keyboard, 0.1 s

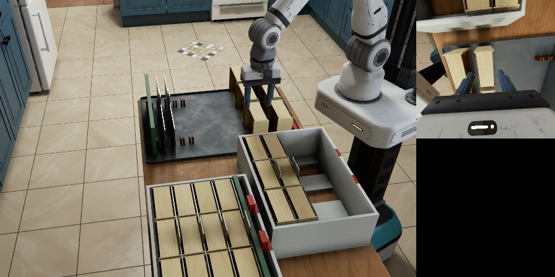R 152 729 1114, -1 100 0, -99 -1 -17, 56. Base. Camera 876, 0 62 79, 100 0 0

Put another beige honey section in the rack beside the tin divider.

> f9
